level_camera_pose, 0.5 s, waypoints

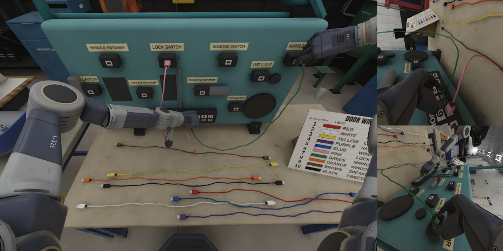R 412 255 540, -5 73 69, -100 2 -9, 10, tips 18 29 124, 16 64 126, 6 44 64, -10 42 57, -22 41 52. L 12 571 530, 1 71 70, -100 -3 4, 10, tips 15 -29 124, 16 -63 126, 7 -45 62, -10 -43 56, -22 -42 51. Base. Head 0 48. Camera 711, 0 75 67, 100 0 0
R603564385495573569400502491010t500500500i500500500m500500500r500500500l500500500 L503643382501571570400497504010t500500500i500500500m500500500r500500500l500500500 B500500500 E500500

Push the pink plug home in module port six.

R603562383495573569400502491011t498500501i499502500m500499508r500499508l500498506 L496641378500571571400500500010i499498500m500502507r501503505l500502505 E501500
